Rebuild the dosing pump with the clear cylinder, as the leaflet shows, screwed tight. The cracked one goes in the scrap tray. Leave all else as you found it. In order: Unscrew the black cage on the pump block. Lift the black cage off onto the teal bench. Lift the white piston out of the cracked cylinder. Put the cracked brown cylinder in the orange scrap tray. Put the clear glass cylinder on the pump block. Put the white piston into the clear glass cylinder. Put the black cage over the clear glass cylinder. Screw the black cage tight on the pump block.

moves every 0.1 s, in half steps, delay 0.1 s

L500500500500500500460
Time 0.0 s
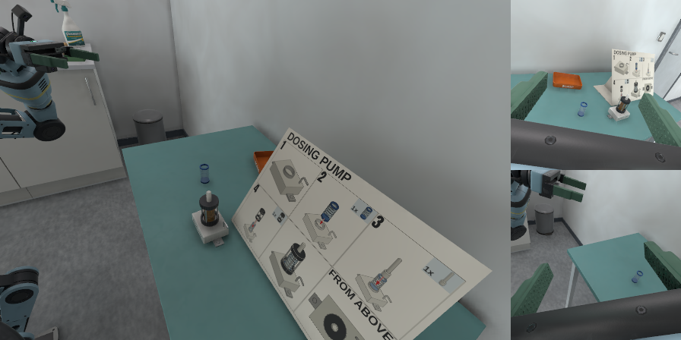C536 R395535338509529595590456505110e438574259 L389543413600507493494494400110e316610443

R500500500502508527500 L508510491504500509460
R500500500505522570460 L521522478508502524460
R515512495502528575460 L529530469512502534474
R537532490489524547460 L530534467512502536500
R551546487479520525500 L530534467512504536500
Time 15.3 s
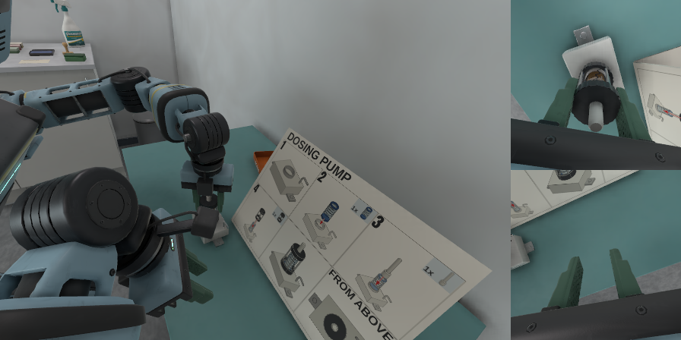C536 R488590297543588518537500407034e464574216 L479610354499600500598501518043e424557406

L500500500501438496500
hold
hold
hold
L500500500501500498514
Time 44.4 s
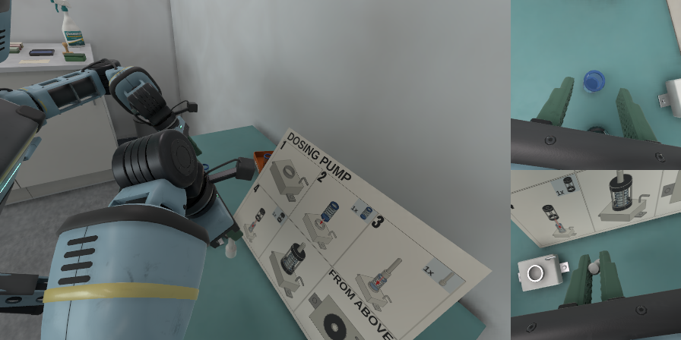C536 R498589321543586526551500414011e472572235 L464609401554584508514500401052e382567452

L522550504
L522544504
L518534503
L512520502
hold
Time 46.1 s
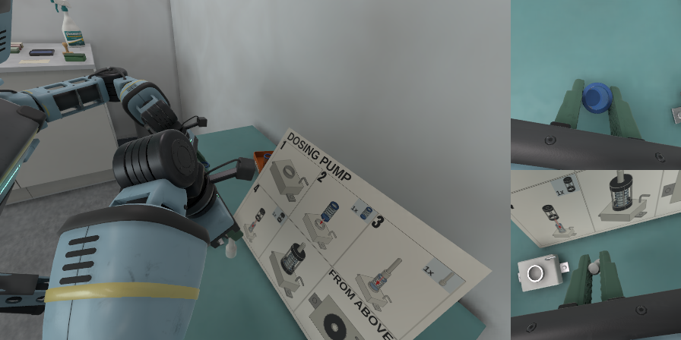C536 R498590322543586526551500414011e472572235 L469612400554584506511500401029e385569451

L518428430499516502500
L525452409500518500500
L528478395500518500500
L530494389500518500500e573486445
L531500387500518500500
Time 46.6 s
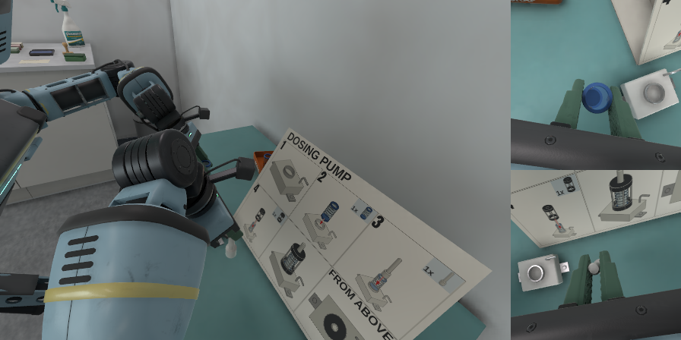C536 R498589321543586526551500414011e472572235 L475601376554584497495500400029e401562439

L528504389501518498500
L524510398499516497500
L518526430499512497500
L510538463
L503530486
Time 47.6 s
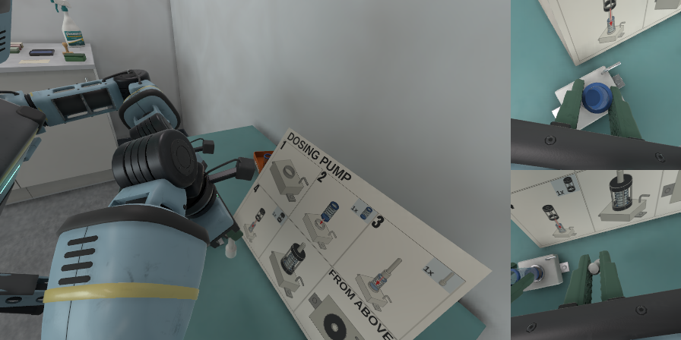C536 R498589321543586526551500414011e472572235 L481608354554584491483500401029e414564426

L500516500
L498514499
L498510499
hold
L499500502499502502500
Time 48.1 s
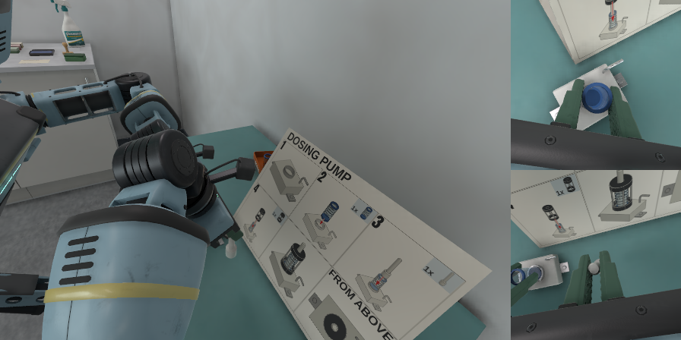C536 R498589321543586526551500414011e472572235 L481611354554584491483500401029e414566426

hold
hold
L498504499
L498508499502500501535
L498510499
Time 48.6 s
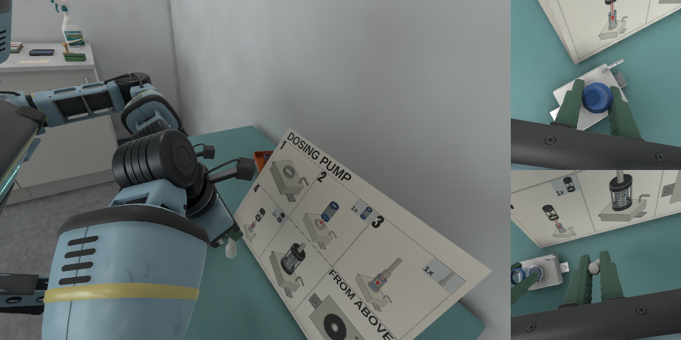C536 R498589321543586526551500414011e472572235 L481611354554584490483500402031e414566426

hold
hold
hold
hold
L489472502
R499500504500498500500 L474444507499498502500
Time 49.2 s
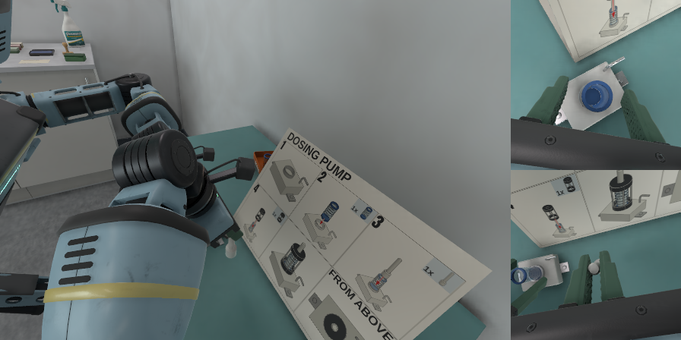C536 R498589321543586526551500414011e472572235 L480612354553584491482500402064e414566426

R487494523498494499500 L457428518500498511500
R475490548498488499500 L445432530504500523500
R464486570500482500500 L436456555506500530500
R460484581500478500500 L431486574506500534500e457480539
R458480587500478500500 L429506584505500536500e450490545
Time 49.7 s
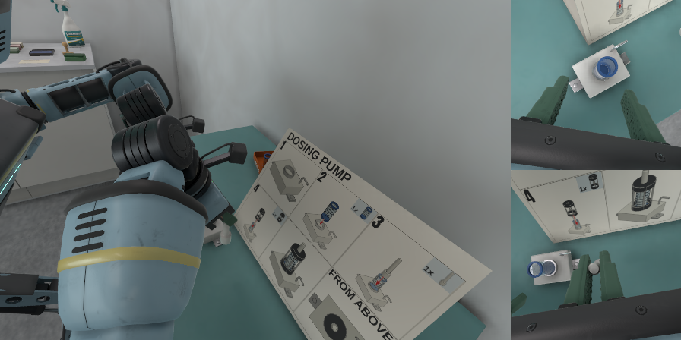C536 R493587333540587530560500420011e475569246 L467597363539592493483500401064e406557433

R455482588500478500500 L430514587505500536500
R457490584502478501500 L430518587505498536500
R462494577502482501500 L433514585505498536500
R474512552500488500500 L440512573505500532500
R486528525 L454510559503492525500
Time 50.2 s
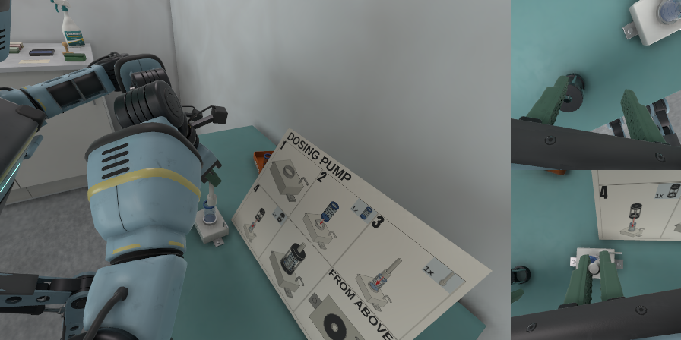C536 R482584355534587537573500432011e475567264 L449600385509600498483500401064e394559444

R497530507 L474508533503454514500
R499520502 L491504512500414504500e494486500
R500514500 L498500499500396500500e497480497
R501512498e501498492 L500498500500392500500
R501508498e501498492 L500500500500392500500
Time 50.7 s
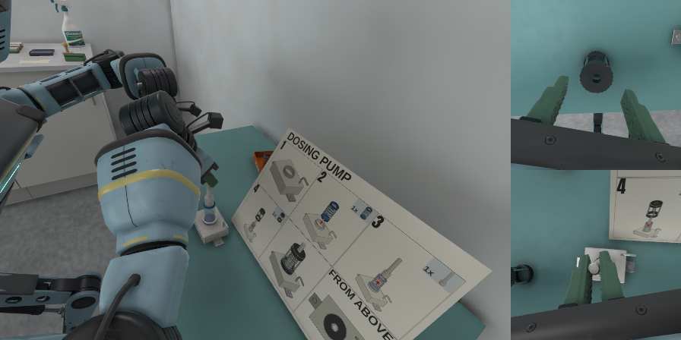C536 R481590357534587537574500433011e476570264 L444601391500600500544500410064e391556445

L500500500500392500500
L500500500500390500500
L500500500501390498500
L500500500501392498500e494484500
L500500500501400498500
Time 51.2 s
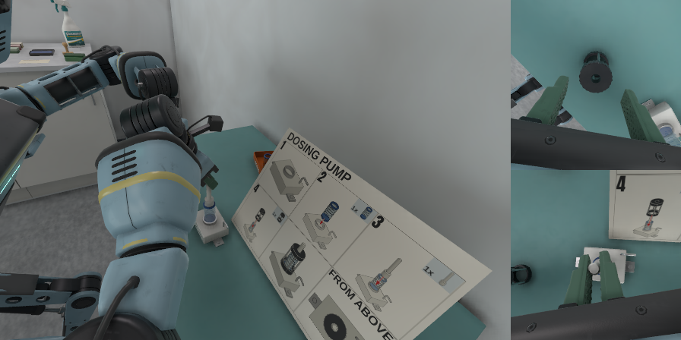C536 R481591357534587537574500433011e476570264 L444601391500600500598500479064e391554445

L500500500500436500500
L500500500500476500500
hold
hold
R500520500 L498524499500504500500
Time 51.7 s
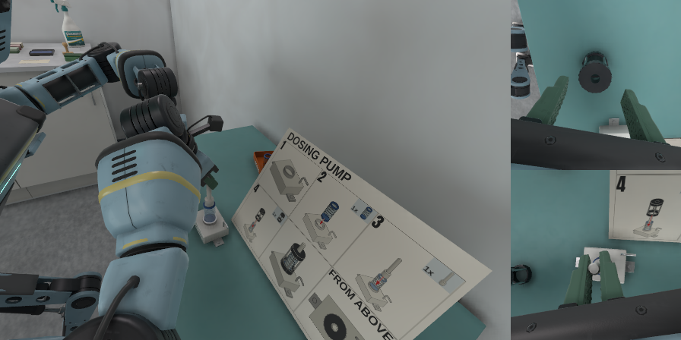C536 R481591357534587537574500433011e476570264 L444601391500600500596500528064e390552445

R500538500 L499548497500510500500
R500550500 L499562497500512500500
R500548500 L500562500500512500500e502524505
R498538499 L498556499500510500500e503520503
R498526499 L498544499500508500500e504518501
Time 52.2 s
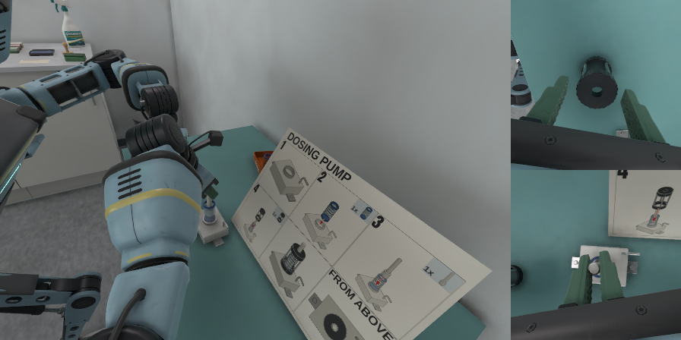C536 R481600357534587537574500433011e476575262 L444613391500600500598500520064e391557446

R500514500 L500526500498506499500
hold
L500500500500500500500
hold
hold
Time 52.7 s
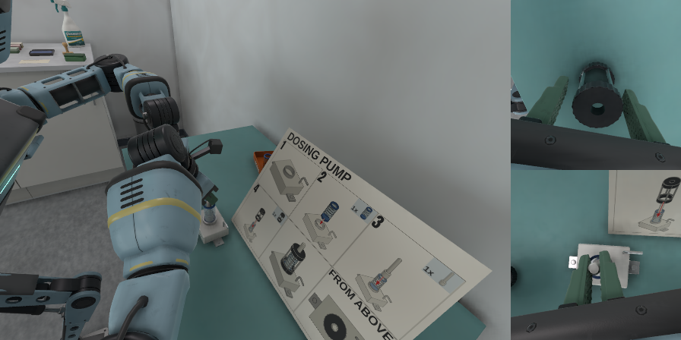C536 R481604357534586537574500433011e476577262 L444619391500600500599500516064e391560446

R500502500500500500523 L500500500500500500460
L500500500500500500460
L500500500500500500460
L500500500500500500460
L500500500500500500490
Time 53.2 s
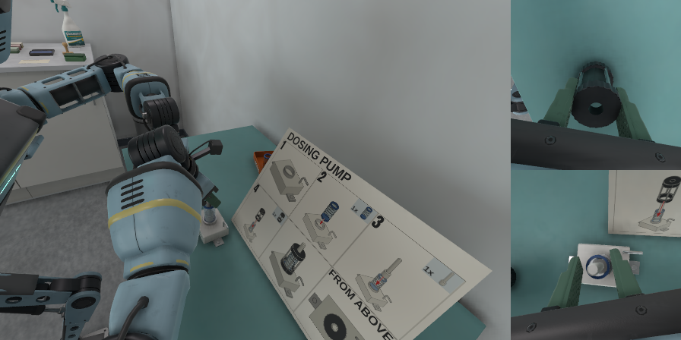C536 R481604357534586537574500433034e476577262 L444619391500600500599500516043e391560446

L500500500500500500490
L500500500500500500490
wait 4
R491468490 L500470500500498500500
R484438475500504500500 L502438501500494500500
R486430447499512502500 L503412499500492500500
R496442421499520504516 L504402495500490500500
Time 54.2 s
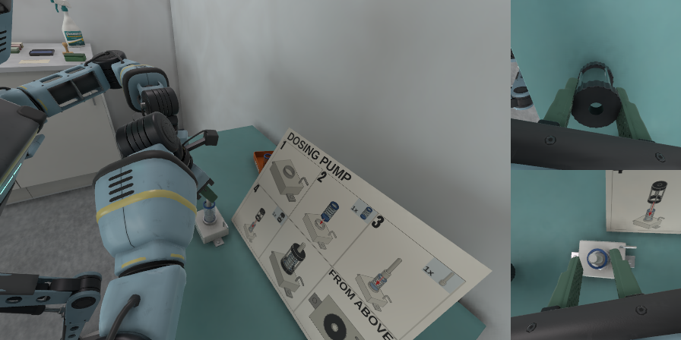C536 R478594351535587536572500430034e476572259 L444608391500600500598500520043e390555445

R512466402497524503500 L514398486500488500500e509446478
R523488391497524503500 L525402475500486500500e522444466
R527500386497524503500 L537416461502488501500e537452454
R527502386497524501500 L548432448502488501500e550458442
R526502388499524502500 L561452438500488500500
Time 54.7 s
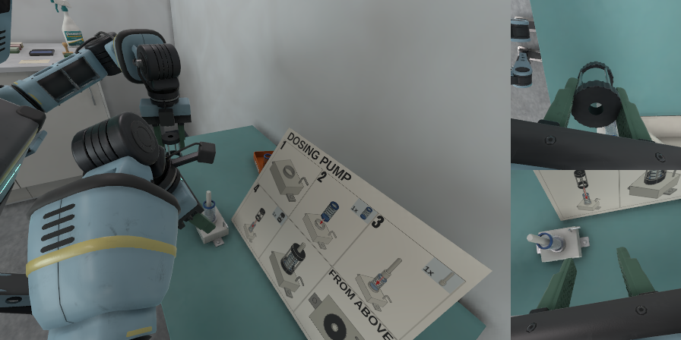C536 R483589322540588526555500416050e473571236 L451584382500600500595500531043e398542435

R525500390499524502500 L567470432500488500500
R522500404497522501500 L569488426500488500500
R516500425498516499500 L570496424501488498500
R510500459498508499500 L571502427499488497500
R503500486 L569506428499488497500
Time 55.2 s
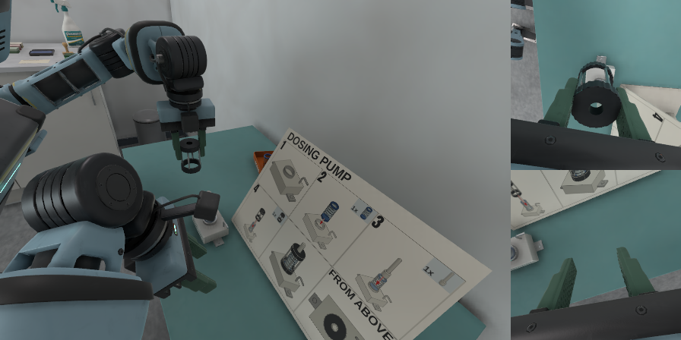C536 R488589300543588519540500408050e465572218 L470580362499600500591501541043e414539413

L557524442501490498500
L542544458
R500500500 L521554478
L506550496
L501542503
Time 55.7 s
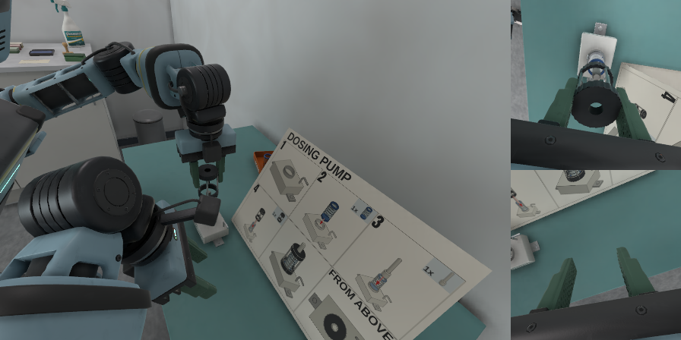C536 R488589300543588519540500408050e465572218 L479590353500600500589500545043e421544402

L499532502
L500518500
L500506500
hold
hold
L497518501
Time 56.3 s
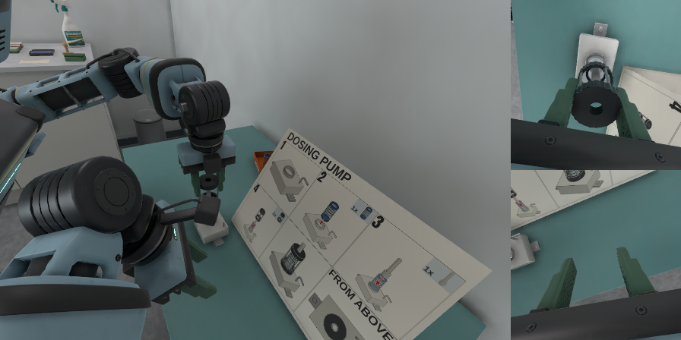C536 R488589300543588519540500408050e465572218 L479595353500600500589500545043e422546403

L497534503
L499534504
L500522500
L501516498
L500514500
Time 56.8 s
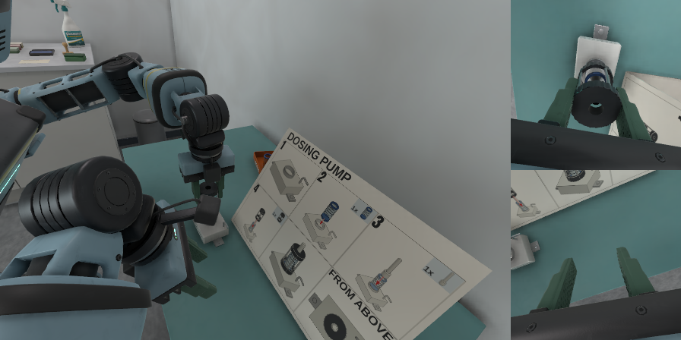C536 R488589300543588519540500408050e465572218 L479602353500600500589500545043e422550405

hold
hold
L498500499
hold
L500502500
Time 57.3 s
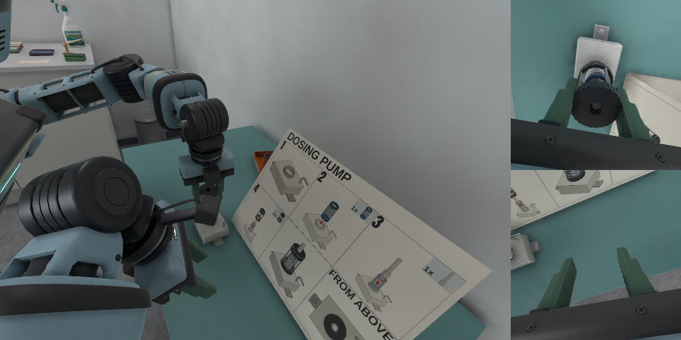C536 R488589300543588519540500408050e465572218 L478603353500600500589500545043e422550405

L502514501
L502526501
L500528500
L500524500
L500518500
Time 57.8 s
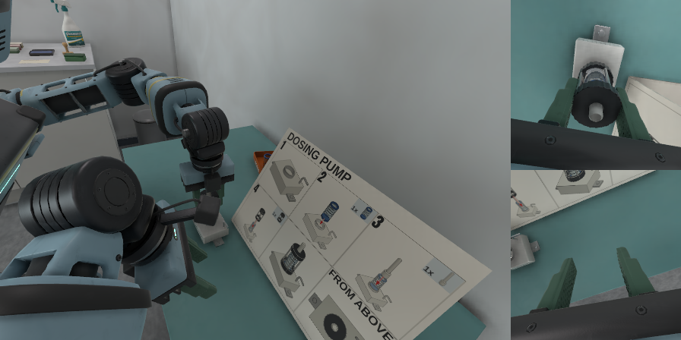C536 R488589300543588519540500408050e465572218 L479608353500600500589500545043e423553406

L500514500500508500500
L500508500500546500500
L498504499500586500500
L498504499499606502500
L498504499501612503500
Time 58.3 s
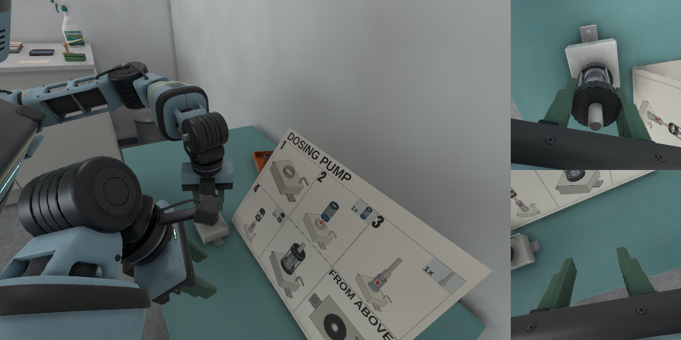C536 R488589300543588519540500408050e465572218 L479610353500600500600500495043e423556407

L497504501501612503500e502508501
Re499494497 L497504501501612503500
L497504501501612503500
L497504501503612503500
L497504501503614503500
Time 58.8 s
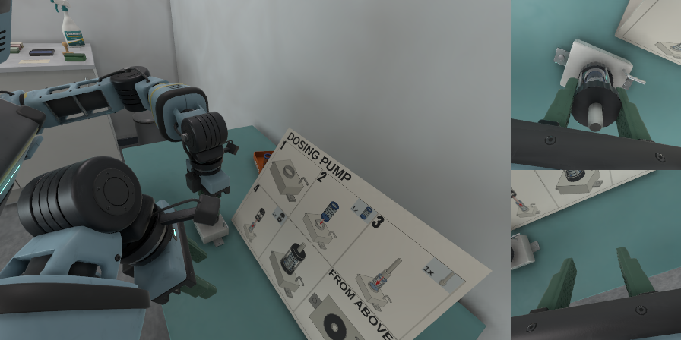C536 R488589300543588519540500408050e465571218 L479610353501600499547499412043e423558408

L497504501503612503500
L497504501503612503500
L497504501504612501500
L497504501504612501500
L497504501504612501500
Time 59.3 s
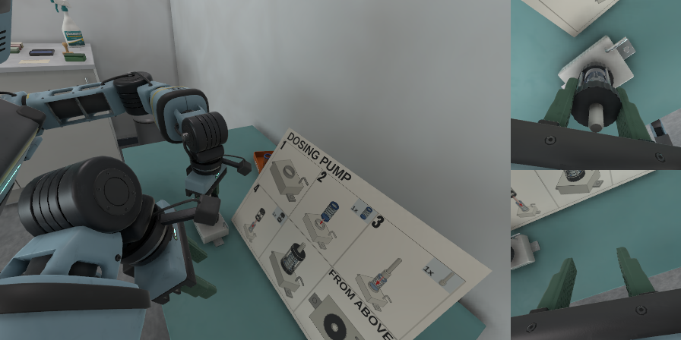C536 R488589300543588519540500408050e465571218 L479610354501600499449499414043e424561408

L497504501504614501500
L497504501504614501500
L497504501504612501500
L497504501504612501500
L497504501504612501500
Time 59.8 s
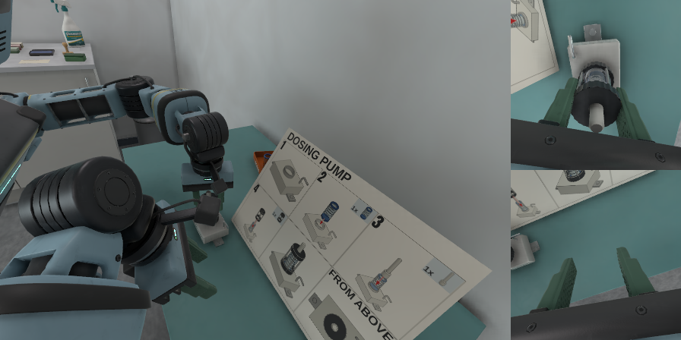C536 R488589300543588519540500408050e465571218 L479610354500600499401500489043e424563408

L497504501502612501500
L497504501502614501500
L497504501504614501500
L497504501504612501500
L498504499503612503500
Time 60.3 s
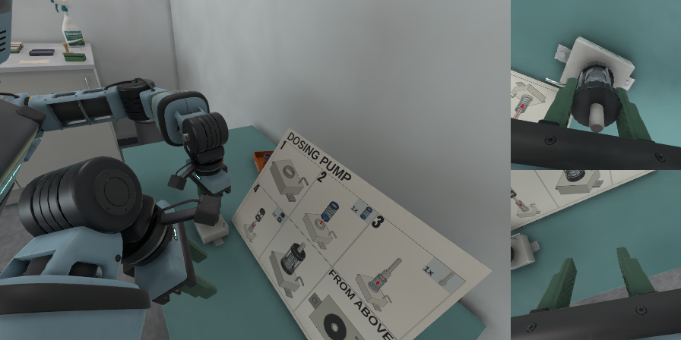C536 R488589300543588519540500408050e465571218 L479610354501600499448501585043e424565408

L498504499503612503500
L498504499503612503500e502496494
L498504499504612501500
L498504499504606501500
L498504499504568501500
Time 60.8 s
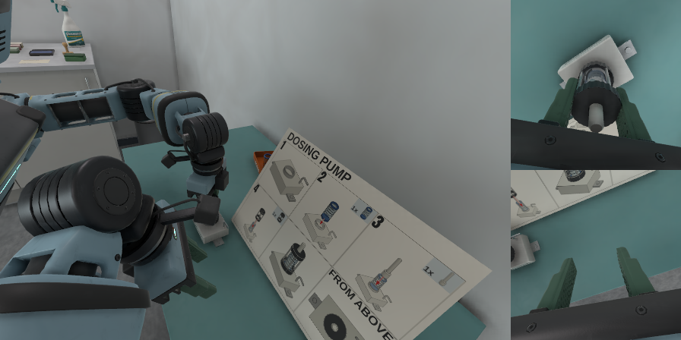C536 R488589300543588519540500408050e465571218 L479610354501600499536501593043e424565408

hold
hold
hold
L498504499502502501514
hold
hold
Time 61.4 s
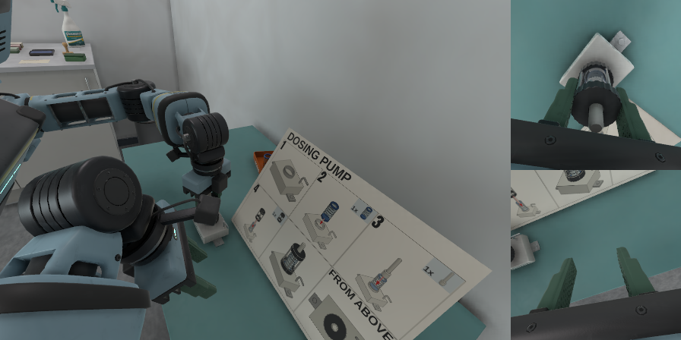C536 R488589300543588519540500408050e465571218 L479611354500600499554501584051e425566408

hold
L499498502503474499500
L501498503501430498500
L500500500498400499500
L500500500498388499500
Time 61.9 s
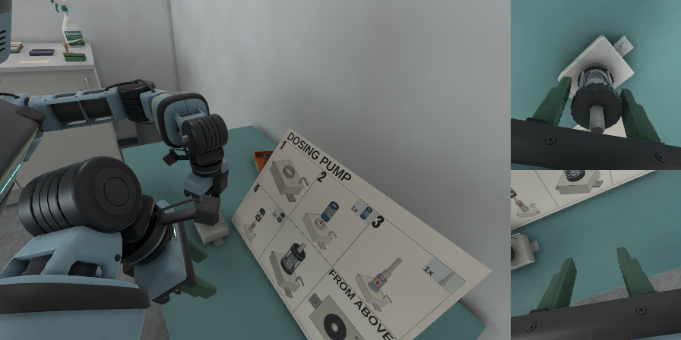C536 R488589300543588519540500408050e465571218 L479611354500600500524500597057e425565407

L500500500501386498500
L500498500501388498500
L500500500498388499500e501490498
L500500500498386499500
L500500500501386498500
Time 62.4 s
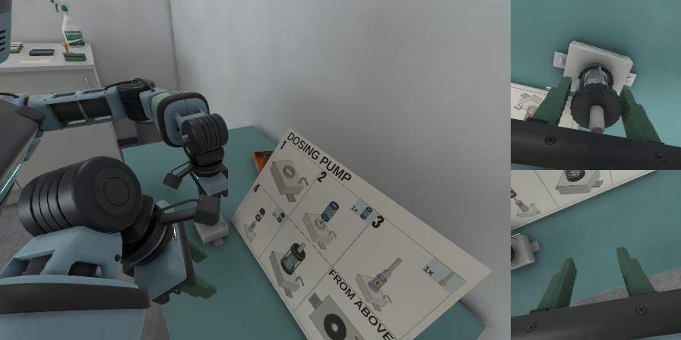C536 R488589300543588519540500408050e465571218 L479611354500600500428500569057e425564407

L500500500501388498500
L500500500499388497500
L499500502499388497500
L499500502499388497500
L500500500499386497500e501488498
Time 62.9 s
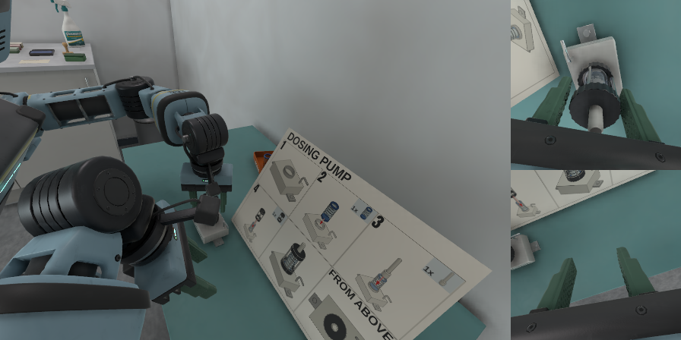C536 R488589300543588519540500408050e465571218 L479611354500600500404500473057e424563408

L500500500498386499500
L500498500500388500500
L500498500501388498500
L500500500501388498500
L500500500499386497500e497490501
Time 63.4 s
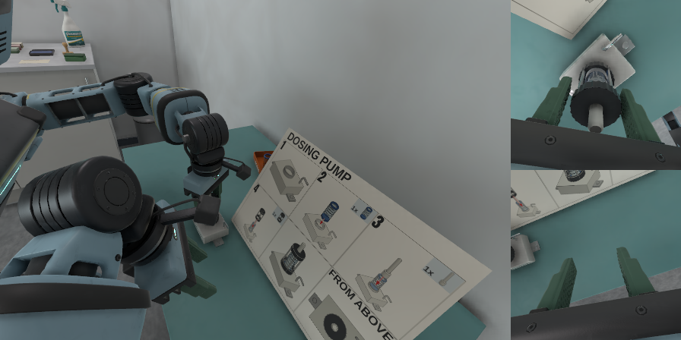C536 R488589300543588519540500408050e465571218 L479610354500600500476500403057e424560407

L500500500499386497500
L500500500498388499500
L500502500498388499500e498486499
L500500500501388498500
L498498499501388498500
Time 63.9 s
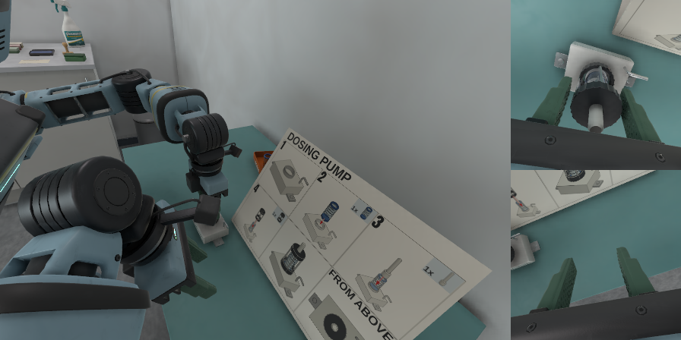C536 R488589300543588519540500408050e465571218 L479611354500600499564500423057e424558407

L498500499498386499500
L501500503498386499500
L501500503500412500500
L500498500500458500500
L501500498500488500500
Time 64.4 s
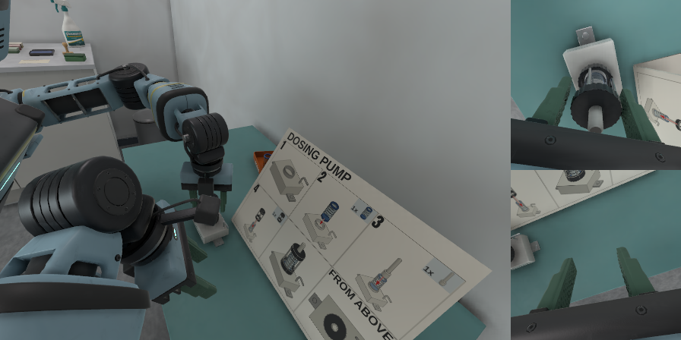C536 R488589300543588519540500408050e465571217 L479610354500600500599500514057e423555407

L500500500
L500500500500502500460
L500500500500502500460
L500500500500500500460
L498500499500500500460
